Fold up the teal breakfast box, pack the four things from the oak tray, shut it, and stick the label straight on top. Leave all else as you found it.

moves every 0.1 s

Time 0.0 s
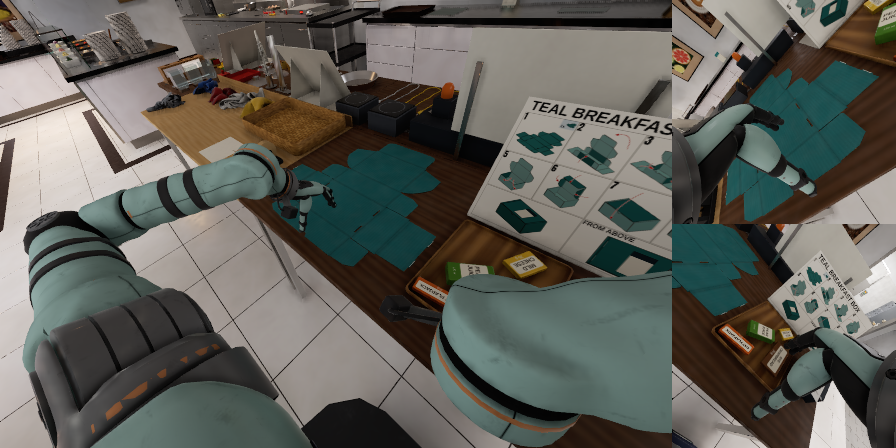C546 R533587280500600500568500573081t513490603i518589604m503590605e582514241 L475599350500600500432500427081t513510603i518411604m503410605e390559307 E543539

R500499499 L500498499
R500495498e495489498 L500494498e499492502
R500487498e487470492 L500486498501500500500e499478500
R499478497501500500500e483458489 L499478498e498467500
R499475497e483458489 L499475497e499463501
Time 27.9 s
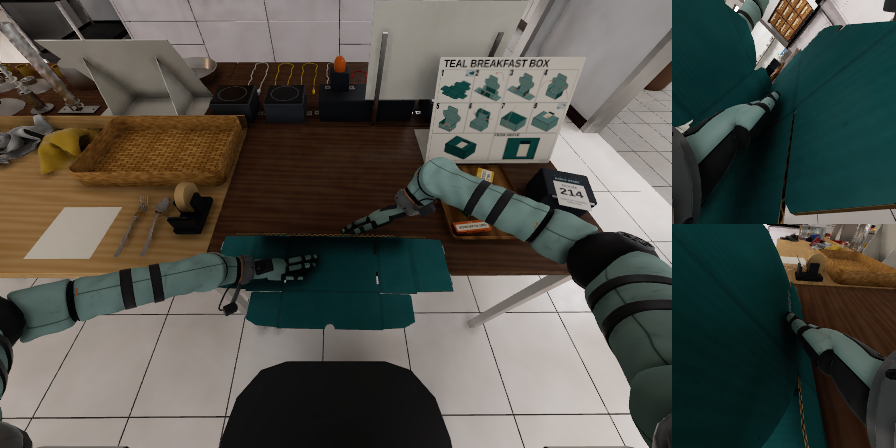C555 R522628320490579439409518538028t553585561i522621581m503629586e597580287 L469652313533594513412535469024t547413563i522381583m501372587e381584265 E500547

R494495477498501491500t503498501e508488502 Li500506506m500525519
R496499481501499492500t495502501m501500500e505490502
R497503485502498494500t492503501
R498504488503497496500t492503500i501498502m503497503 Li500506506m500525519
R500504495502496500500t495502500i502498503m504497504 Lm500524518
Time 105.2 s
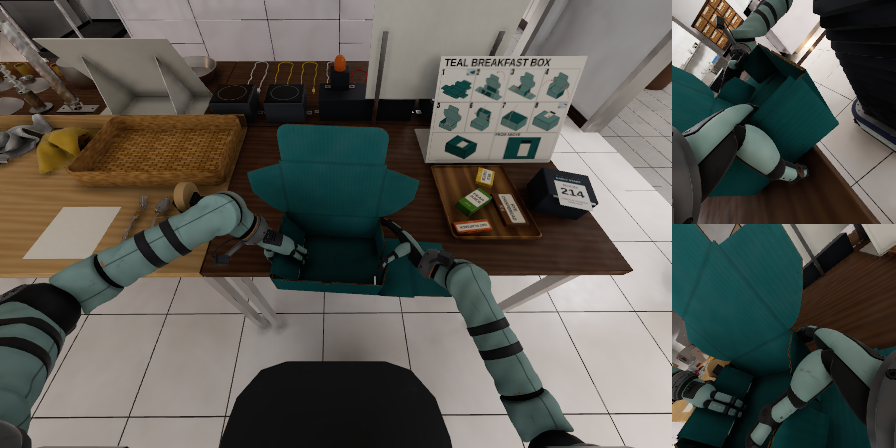C555 R521624322401510504505517598081t512469589i518610589m503610591e581622226 L468637316500600500400500504063t512496604i518421605m503419606e391590272 E500547

Lt498514498i502483495m500482498
Lt498509499i503483494m500482496
Lt499503499i504484492m500482494
Lt499500500i504484491m500485494
Rt499500500 Lt500500501i503485490m500489496
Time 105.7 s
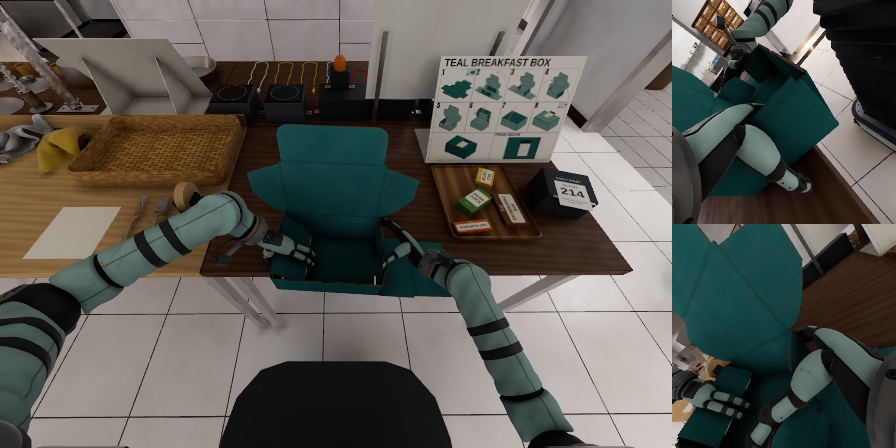C555 R521624322401510504505517598081t512469589i518610589m503610591e581622226 L468637316501600500400501504081t510506603i523393594m503393599e391590272 E500547

Lt499502500i501487489m500493497
Li499494495m500495499
Ri499500500 Li498499499m500495498
Lm500495498
Li499502502m500495498
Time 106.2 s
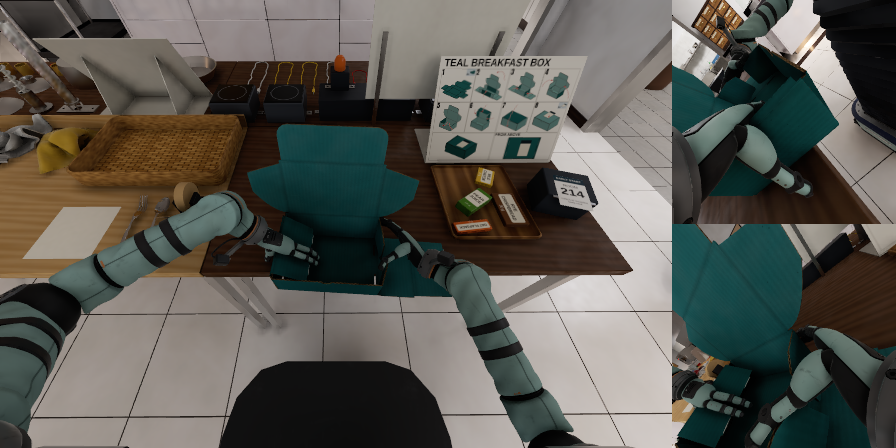C555 R521624322401510504505517598081t513469589i518610589m503610591e581622226 L468637316501600500400501504081t509509603i522385588m503385596e391590272 E500547

L501498499i499502502m500496498
L500491499i499504504
L499483499i498505504
L498479499t501501500i499504504
L497477499500501501500t504503500i500501501
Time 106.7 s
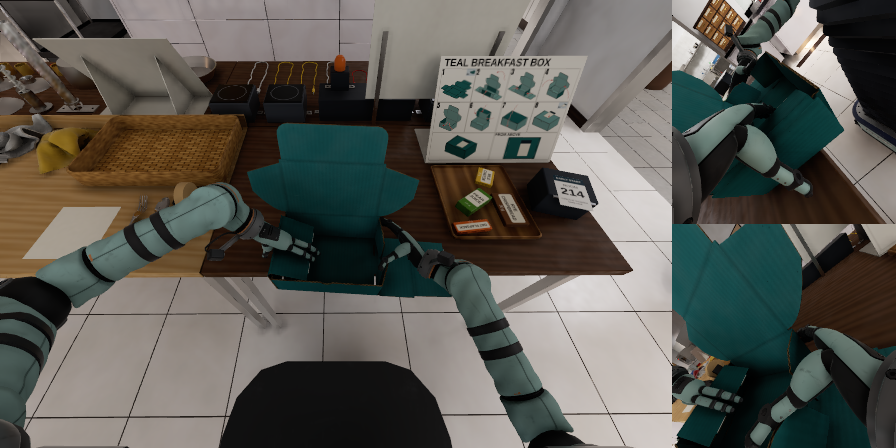C555 R521624321401510504505517598081t512469589i518611589m503610591e581622225 L468631316500600500400500505081t509509603i520390592m503381594e390587273 E500547

L497475499i501497498
Rt499499500 L497475499i502494495
L498484499i502494494
Ri500499501 Li501498498
Rt498500500 L500498499t500501500i500501500
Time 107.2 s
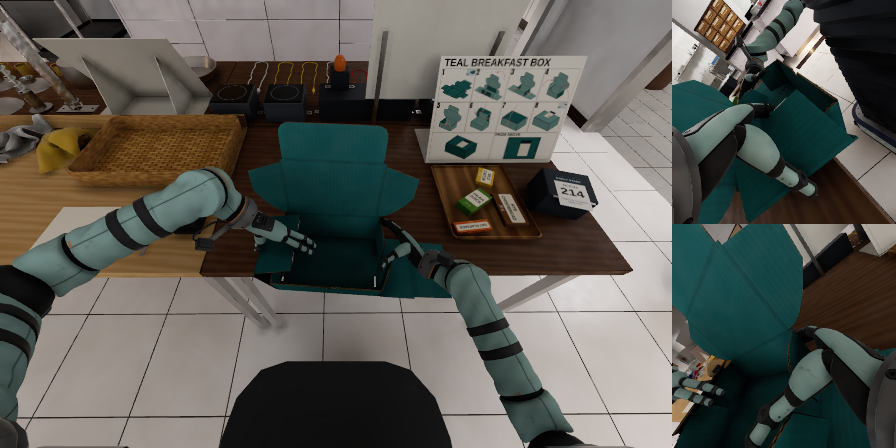C555 R521624321401510504505517598081t512469589i517611589m503610591e581622225 L467623316500600500400500505081t513512603i522386589m503381594e387582275 E500547

Rt499500499
Ri501499501
Rt501500500
Rt502500500 Lt499501499i500497497
L500495499t498502499
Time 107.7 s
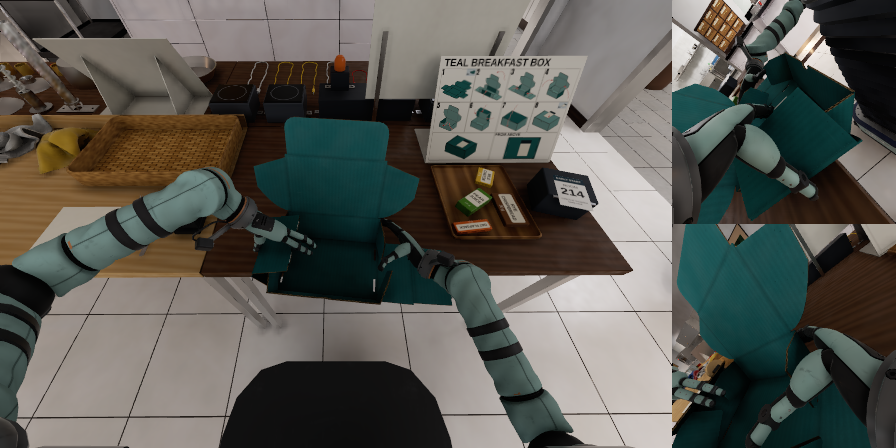C555 R521624321401509504505517598081t512469589i518610590m503610591e581622225 L467622316500600500400500505081t512514602i522389591m503381594e387581275 E500547

L498487499t498503499
Ri500499500 L497485500
L499491500
Li500497497
hold
